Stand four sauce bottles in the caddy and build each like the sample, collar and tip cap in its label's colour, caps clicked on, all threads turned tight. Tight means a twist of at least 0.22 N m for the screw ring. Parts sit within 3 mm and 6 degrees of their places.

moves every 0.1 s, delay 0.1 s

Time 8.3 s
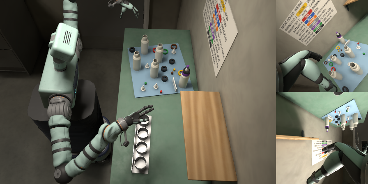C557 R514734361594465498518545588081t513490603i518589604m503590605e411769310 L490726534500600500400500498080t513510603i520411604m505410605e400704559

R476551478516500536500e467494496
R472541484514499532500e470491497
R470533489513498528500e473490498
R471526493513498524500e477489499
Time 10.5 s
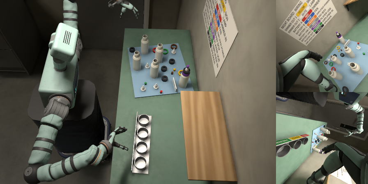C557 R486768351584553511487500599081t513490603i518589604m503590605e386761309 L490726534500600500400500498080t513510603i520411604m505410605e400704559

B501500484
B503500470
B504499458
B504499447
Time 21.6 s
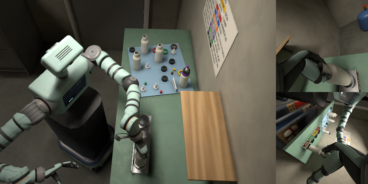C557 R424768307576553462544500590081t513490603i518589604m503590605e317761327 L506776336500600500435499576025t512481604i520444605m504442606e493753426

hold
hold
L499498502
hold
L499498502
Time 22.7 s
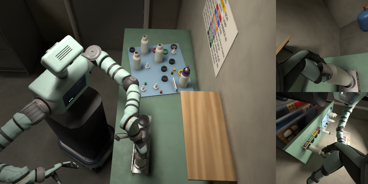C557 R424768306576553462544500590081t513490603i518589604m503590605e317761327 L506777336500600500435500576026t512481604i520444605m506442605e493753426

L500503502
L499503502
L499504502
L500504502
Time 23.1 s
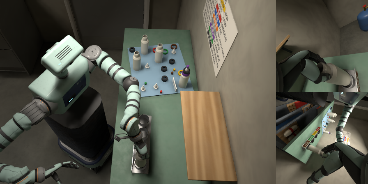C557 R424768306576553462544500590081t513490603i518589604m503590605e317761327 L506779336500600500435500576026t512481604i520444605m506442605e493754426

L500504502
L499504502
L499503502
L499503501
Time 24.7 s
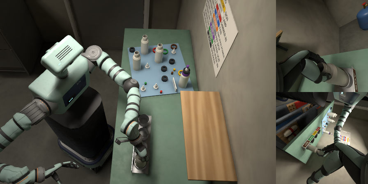C557 R424768306576553462544500590081t513490603i518589604m503590605e317761327 L506789336500600500435500576026t514482604i520444605m506442605e493760427

L499502502
L500501502
L500500502
hold
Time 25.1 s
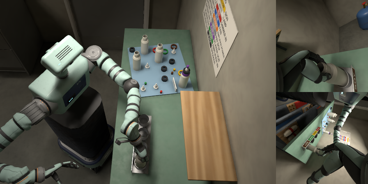C557 R424768306576553462544500590081t513490603i518589604m503590605e317761327 L506790336500600500435500576026t514482604i520444605m506442605e493761427

hold
Lt501480495i499509498m499510497
Lt500494499i500503499m500503499
Lt500501500i500499500m500499500
Lt500501500m500499500
Lt500501500i499498500m500498500
Lt500502500i500498500m500498500
Lt500505500i500493500m500494500
Lt500509500i500488500m500489500
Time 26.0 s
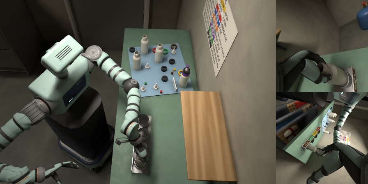C557 R424768306576553462544500590081t513490603i518589604m503590605e317761327 L506790336500600500435500576034t514486605i520440605m506438605e493761427

Lt499508500i500489500
Lm499494500
hold
hold
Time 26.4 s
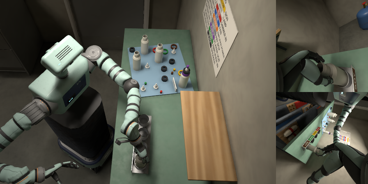C557 R424768306576553462544500590081t513490603i518589604m503590605e317761327 L506790336500600500435500576052t513494605i520429605m505429605e493761427

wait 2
L499496501t500499500
L499487502500501500500
L500477504500503500500
L500469512500507500500
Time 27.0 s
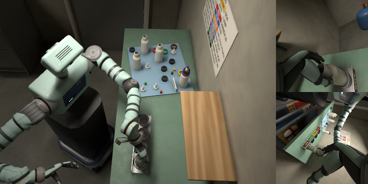C557 R424768306576553462544500590081t513490603i518589604m503590605e317761327 L506787336500600500436500577052t513493605i520429605m505429605e494759427

L500467523500510500500
L501471536500512500500
L501478546500513500500
L501485552500513501500
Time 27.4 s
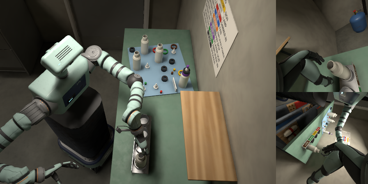C557 R424768306576553462544500590081t513490603i518589604m503590605e317761327 L506774347501600500449501586051t513493605i520429605m505429605e503757440

L501489553501512501500
L500492553501510501500
L500495553501509501500
L500497554501509501500
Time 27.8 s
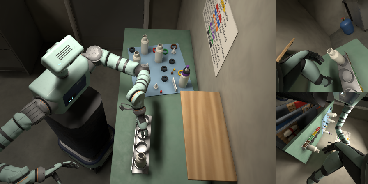C557 R424768306576553462544500590081t513490603i518589604m503590605e317761327 L507770373501600499466501594051t513493605i520429605m505429605e512760460

L500498554501508501500
L500499554501506501500
L500500554501505501500
L500500554501504501500e496503550
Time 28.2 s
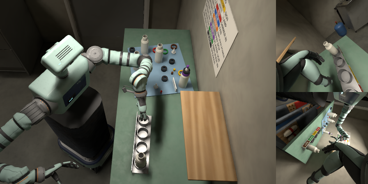C557 R424768307576553462544500590081t513490603i518589604m503590605e317761327 L507770393501600499474502597051t513493605i520429605m505429605e514762483

L499501554502503501500e492503550
L499502554502502501500e488501552
L499502554e483500554
L498503554
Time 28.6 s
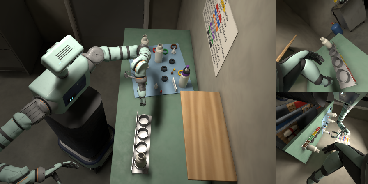C557 R424768307576553462544500590081t513490603i518589604m503590605e317761327 L507771417500600499478501598051t513493605i520429605m505429605e508763507

L498503553
L498503553501498500500e468499551
L497503553501496500500e464504547
L497503554501496501500e463512539
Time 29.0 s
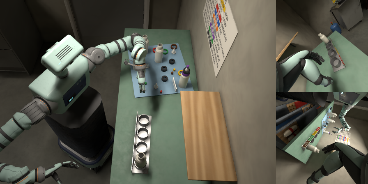C557 R424768307576553462544500590081t513490603i518589604m503590605e317761327 L507773443501600499475501597051t513493605i520429605m505429605e494763530

L497503553501495501500e464520531
L497503553502494501500e464523527
L496503553502493500500e463522523
L496502553502491500500e462520521
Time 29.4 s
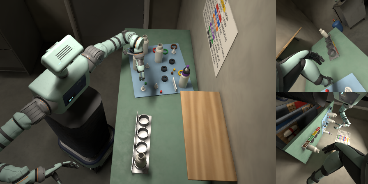C557 R424768307576553462544500590081t513490603i518589604m503590605e317761327 L506774463500600498469502595051t513493605i520429605m505429605e477775542

L495502553502490501500e462517517
L495501553502489501500e462514515
L495501553502489501500
L494502553501488501500
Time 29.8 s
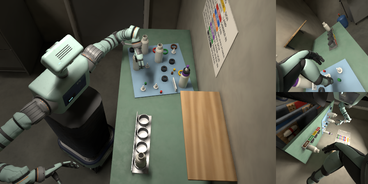C557 R424768307576553462544500590081t513490603i518589604m503590605e318761327 L504775486500600499454501589051t513493605i520429605m505429605e460782549

L494501553501486500500
L493501550502486500500e467505506
L493501545502487501500e472505504
L495503533501489501500
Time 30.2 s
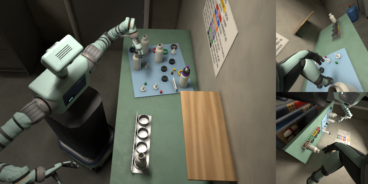C557 R424768307576553462544500590081t513490603i518589604m503590605e318761327 L502776508501600499438501578051t513493605i520429605m505429605e445786552

L496503521501493500500
L498502510501497500500
L499500503
hold
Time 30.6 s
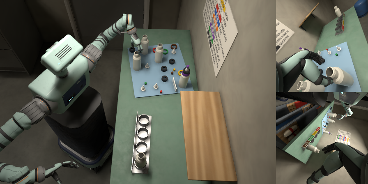C557 R424768307576553462544500590081t513490603i518589604m503590605e318761327 L501778516500600500431500573051t513493605i520429605m505429605e442787552

hold
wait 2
L500499500
hold
L500499500
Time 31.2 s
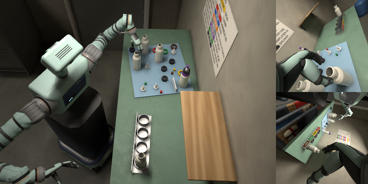C557 R424768307576553462544500590081t513490603i518589604m503590605e318761327 L501778515500600500431500573051t513493605i520429605m505429605e442787552

hold
hold
L500506501
L500514501
L500519500
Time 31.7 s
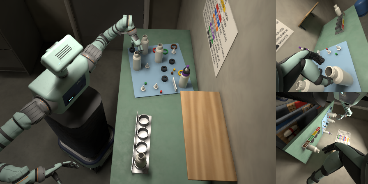C557 R424768307576553462544500590081t513490603i518589604m503590605e318761327 L501781516500600500431500573051t513493605i520429605m505429605e441790551

L500521500e497521488
L499518500e497518489
L499512500e497512493
L499505501e499506496
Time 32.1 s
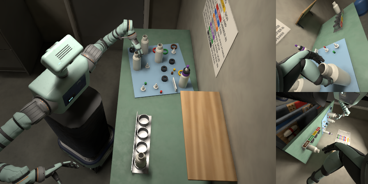C557 R424768307576553462544500590081t513490603i518589604m503590605e318761327 L501790515500600500431500573051t513493605i520429605m505429605e439798546

hold
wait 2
L500499500t500498500i500503500m500503500
Lt500496500i500505500m500505500
Lm500505500
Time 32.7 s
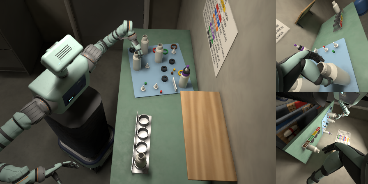C557 R424768307576553462544500590081t513490603i518589604m503590605e318761327 L502790515500600500431500573049t513492605i520430605m505430605e439798546

Lt500496500i500505500m500505500
Lt500496500i500505500m500505500
Lt500496500i500505500m500505500
Lt500496500i500506500m500505500
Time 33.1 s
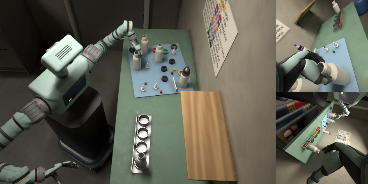C557 R424768307576553462544500590081t513490603i518589604m503590605e318761327 L502790515500600500431500573037t513487605i520437606m505437605e439798546

Lt500496500i500506500m500505500
Lt500495500i500506500m500505500
Lt500495500i500506500m500505500
Lt500495499i499503499m500502499
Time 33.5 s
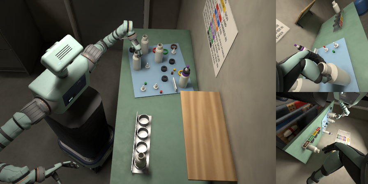C557 R424768307576553462544500590081t513490603i518589604m503590605e318761327 L502790515500600500431500573029t513484605i520443606m505442606e439798546

Lt501484496i499507498m500506497
Lt502474492i498511496m500511495
Lt502473491i498513496m500512495
Lt502473491i498514496m499514495
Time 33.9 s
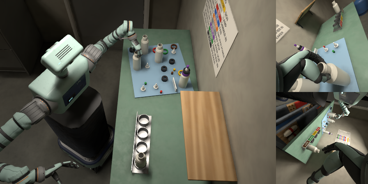C557 R424768307576553462544500590081t513490603i518589604m503590605e318761327 L502790515500600500431500573026t513481604i520444605m505442605e439798546

L499498501
L499496500
L500487497500502500500
L501478492500506501500
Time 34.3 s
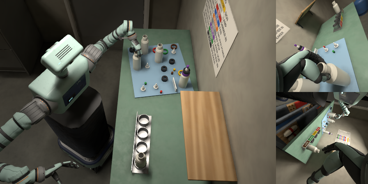C557 R424768307576553462544500590081t513490603i518589604m503590605e318761327 L502788515500600500432500574025t513481604i520444605m504442605e440796547

L504473478500510500500
L506472463500513500500e534475507
L505476454499514500500
L504481449499514500500
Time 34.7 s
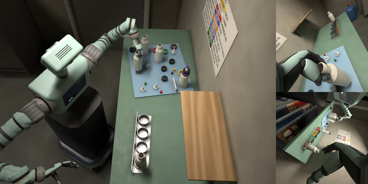C557 R424768307576553462545500590081t513490603i518589604m503590605e318761327 L504776497499600500449499586025t513481604i520444605m504442605e453784551

L503485447499512500500
L502489447499511499500e541483488
L501492447499510499500e541484484
L500493446499509499500e539480484
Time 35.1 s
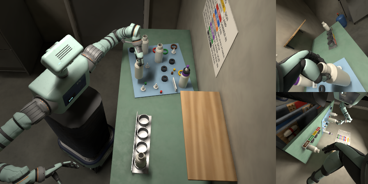C557 R425768307576553462545500590081t513490603i518589604m503590605e318761327 L505772476499600501462498593025t513481604i520444605m504442605e471775546

L500495446498507500500e536477483
L500497445498505500500e534471481
L499497445498505499500e533466477
L499498445498504499500e532466474
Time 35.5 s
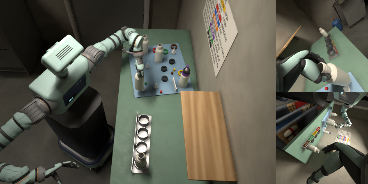C557 R425768307576553462545500590081t513490603i518589604m503590605e317761327 L505771452499600502471498596025t513481604i520444605m504442605e487760538

L499499446e534475466
L500499446e538494457
L500499445497499500500e539508446
L499499444498498499500e536514441
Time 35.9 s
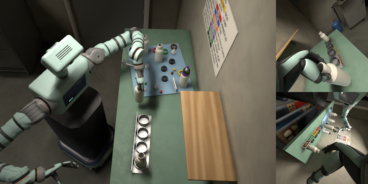C557 R424768307576553462545500590081t513490603i518589604m503590605e317761327 L505772428499600501472498596025t513481604i520444605m504442605e503754519

L499500444498497499500
L498500444499496499500
L499499445499495499500
L500499445498493499500
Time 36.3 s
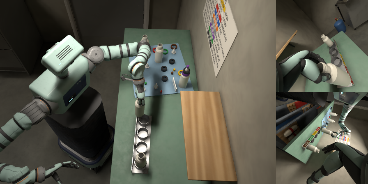C557 R424768306576553462545500590081t513490603i518589604m503590605e317761327 L505772403499600501466498594025t513481604i520444605m504442605e513756492

L500499445498492499500
L501498445499491499500e500499442
L502498446499489499500e495498442
L503498446499488499500t501474491i498514495
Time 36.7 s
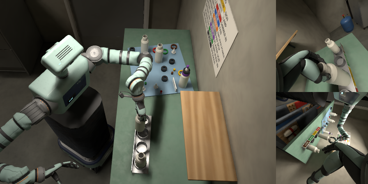C557 R424768306576553462545500590081t513490603i518589604m503590605e317761327 L506772379498600501452498588025t513481604i520444605m504442605e513754467

L504499449499487498500
L505501455498487498500
L503506471498490499500
L501510486499494499500
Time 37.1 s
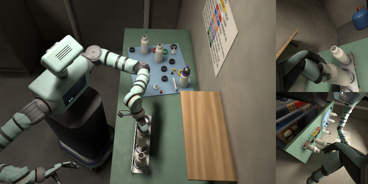C557 R424768306576553462545500590081t513490603i518589604m503590605e317761327 L508774360498600501437498578025t512481604i521445605m504442605e508752448

L500506496499497499500
hold
L499498501499500499500
hold
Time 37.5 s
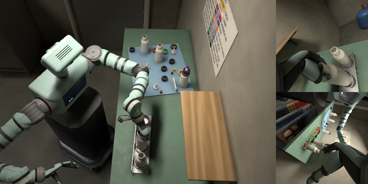C557 R424768307576553462544500590081t513490603i518589604m503590605e317761327 L508776358499600500435500576025t512481604i521445605m504442605e507753447

hold
L499499501
L499500501
L499502501
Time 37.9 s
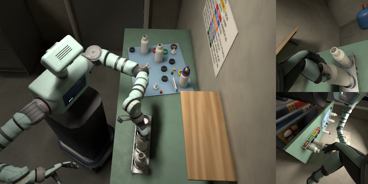C557 R424768306576553462544500590081t513490603i518589604m503590605e317761327 L508776358500600500435500576025t512481604i521445605m504442605e507753447

L499503502
L499504502
L499504502
L499504501
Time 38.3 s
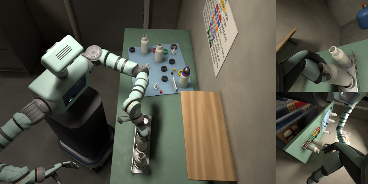C557 R424768306576553462544500590081t513490603i518589604m503590605e317761327 L508779358500600500435500576025t512481604i521445605m504442605e507755447

L500504501
L500503502
L499503502
L499504502
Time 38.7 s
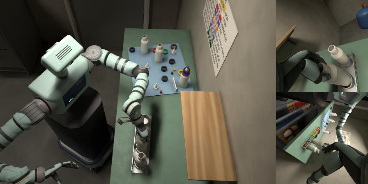C557 R424768306576553462544500590081t513490603i518589604m503590605e317761327 L508781358500600500435500576025t512481604i521445605m504442605e507756447

L500504501
L500504501
L499504502
L499504502
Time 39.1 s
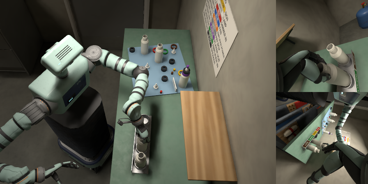C557 R424768306576553462544500590081t513490603i518589604m503590605e317761327 L508784358500600500435500576025t512481604i521445605m504442605e507758448

L500503501
L500503501
L500504502
L499504502
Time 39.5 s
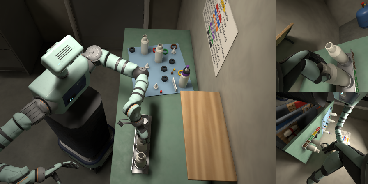C557 R424768306576553462544500590081t513490603i518589604m503590605e317761327 L508786358500600500435500576025t512481604i521445605m504442605e507759448

L499504501
L500504501
L500504502
L499503502
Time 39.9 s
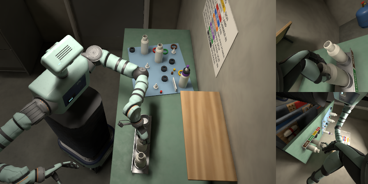C557 R424768306576553462544500590081t513490603i518589604m503590605e317761327 L508789358500600500435500576025t512481604i521445605m504442605e507761448

L499502501t503473491i497514495m501514494
L500501501
L500500501
hold
